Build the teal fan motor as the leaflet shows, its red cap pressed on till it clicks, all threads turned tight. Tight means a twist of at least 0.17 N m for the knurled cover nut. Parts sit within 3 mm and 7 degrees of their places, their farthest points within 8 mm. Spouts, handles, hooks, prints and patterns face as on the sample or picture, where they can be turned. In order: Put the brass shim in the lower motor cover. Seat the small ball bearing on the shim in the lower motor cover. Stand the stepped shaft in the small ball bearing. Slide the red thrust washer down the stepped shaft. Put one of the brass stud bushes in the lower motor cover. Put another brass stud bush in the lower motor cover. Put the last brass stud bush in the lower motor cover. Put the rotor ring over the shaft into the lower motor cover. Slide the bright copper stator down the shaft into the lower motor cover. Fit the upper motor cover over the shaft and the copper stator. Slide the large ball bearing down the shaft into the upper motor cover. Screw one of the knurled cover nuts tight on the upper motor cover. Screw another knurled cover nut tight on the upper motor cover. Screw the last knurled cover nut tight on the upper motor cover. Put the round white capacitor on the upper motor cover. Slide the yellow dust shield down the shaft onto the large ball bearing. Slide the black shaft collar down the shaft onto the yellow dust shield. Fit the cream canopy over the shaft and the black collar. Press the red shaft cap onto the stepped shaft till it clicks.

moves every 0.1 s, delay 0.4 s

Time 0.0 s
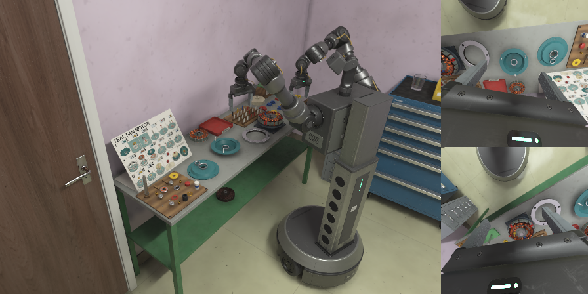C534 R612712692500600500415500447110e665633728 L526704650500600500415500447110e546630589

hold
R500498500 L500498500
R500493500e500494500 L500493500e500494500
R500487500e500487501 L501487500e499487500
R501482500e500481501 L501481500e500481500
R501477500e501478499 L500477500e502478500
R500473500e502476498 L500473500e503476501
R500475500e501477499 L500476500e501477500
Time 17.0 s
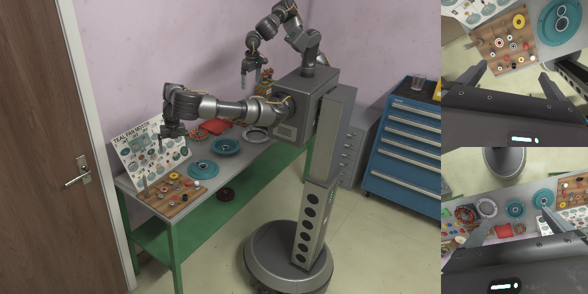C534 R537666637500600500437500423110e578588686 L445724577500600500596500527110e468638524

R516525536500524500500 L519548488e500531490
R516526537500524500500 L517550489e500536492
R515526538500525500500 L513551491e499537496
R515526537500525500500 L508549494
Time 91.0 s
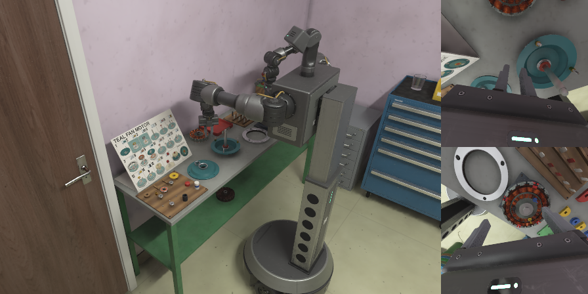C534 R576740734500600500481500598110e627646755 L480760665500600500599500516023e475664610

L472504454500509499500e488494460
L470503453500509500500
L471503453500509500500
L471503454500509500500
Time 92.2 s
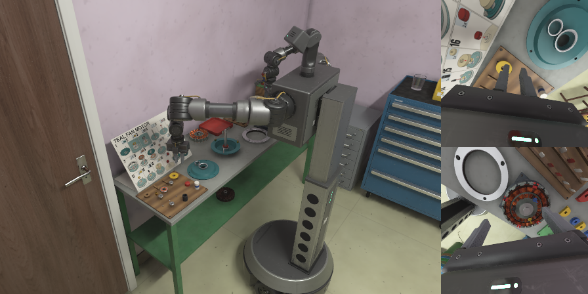C534 R576740734500600500481500598110e627645755 L441765602500600500596500474023e459661552

L472504455500509500500
L475506461500508501500
L481513468500506501500
L488515480500504500500
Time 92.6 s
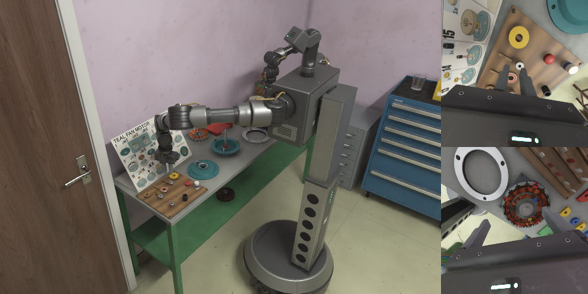C534 R576740734500600500481500598110e627647754 L429767582501600500592499461023e460663540

L494516492
L498510499
hold
hold
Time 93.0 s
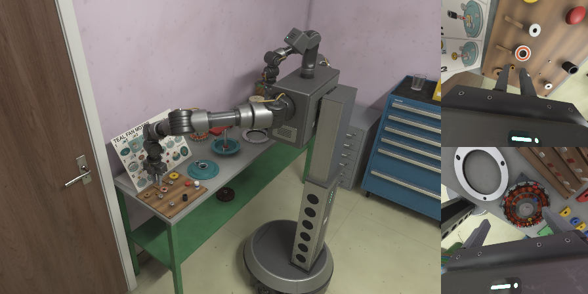C534 R576740734500600500481500598110e627646754 L420769567500600500588500452023e461665536

hold
L500507499
L500515500
L500519500
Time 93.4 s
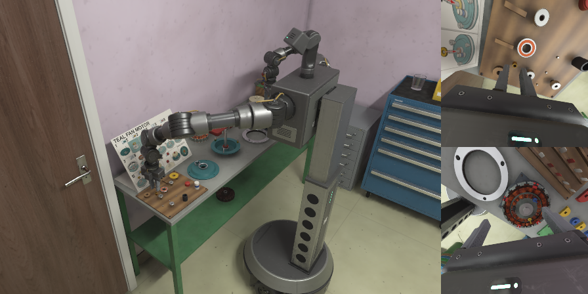C534 R576740734500600500481500598110e627646754 L418774565501600500587499451023e461668538

L500517500
L500510500
L500503500500500501500
hold
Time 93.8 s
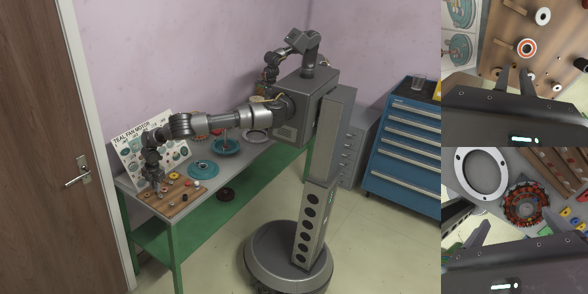C534 R576740734500600500481500598110e627646754 L418777565501600500587500451023e461670538

L501499500500500500486
hold
L500500500
hold
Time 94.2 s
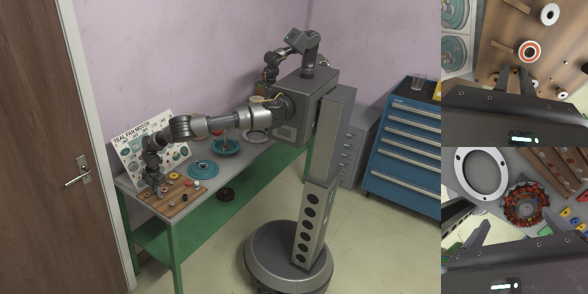C534 R576740734500600500481500598110e627646754 L418781565500600500587500451023e461673540

hold
L500500500500500500497
hold
hold
L501492500
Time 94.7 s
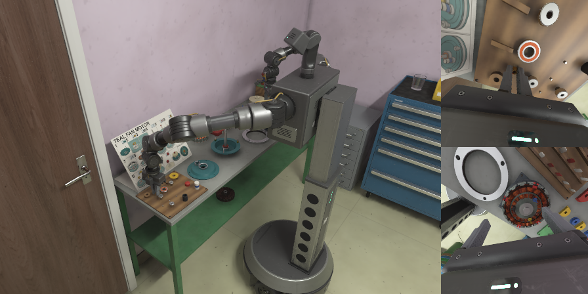C534 R576740734500600500481500598110e627646754 L418781565500600500587500451011e461673540

L502483501
L507472507500498500500
L514467514500496500500
L524474525500494500500e500481496
Re498497500 L534485533500491500500e499488502
L538492538500490500500
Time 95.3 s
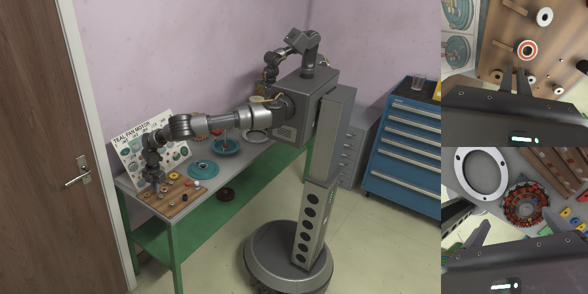C534 R576740734500600500481500598110e627646754 L419777566500600500587500451011e461670538

L539495538500489500500
L539495539500489499500
L540496539500490499500
L540496539500490500500
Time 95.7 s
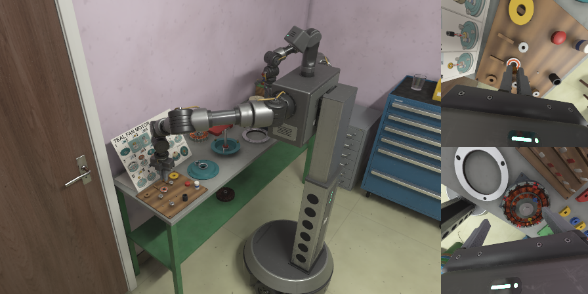C534 R576740734500600500481500598110e627646755 L433767579499600500593501463011e461663537

L540496540500489500500
L539496539500489499500e497500534
L539495539500490499500e498498538
L540495539500490500500
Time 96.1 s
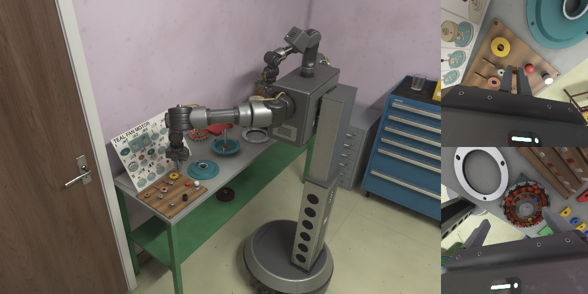C534 R576740734500600500481500598110e627645755 L449765596499600500597501478011e459663545

L539496539500489500500
L539496538500489500500
L540495539500490499500
L539495539500490500500
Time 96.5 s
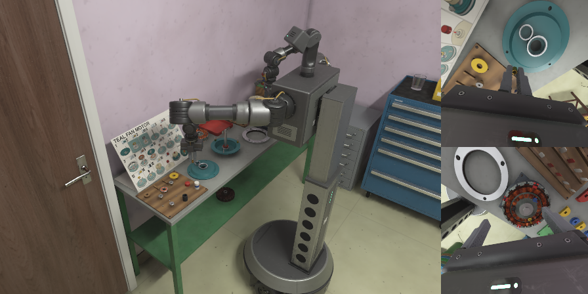C534 R576740734500600500481500598110e627645755 L464763611500600500600500491011e459663557

L539496539500490500500
L539496538500490500500e516499547
L538496538501489500500
L534500534501490500500
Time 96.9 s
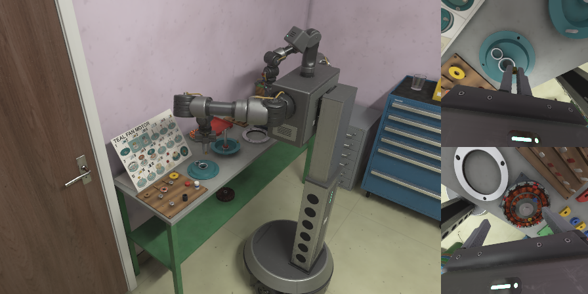C534 R576740734500600500481500598110e627645755 L481761628500600500600500507011e461665576

L528507526500492500500
L515512515
L507515507
L501510501
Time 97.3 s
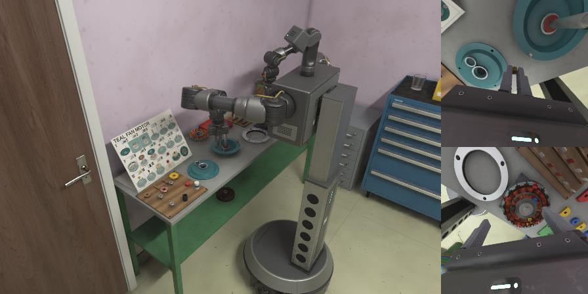C534 R576740734500600500481500598110e627645755 L498760645500600500598500522011e467665596

L500503499
hold
hold
L499505501
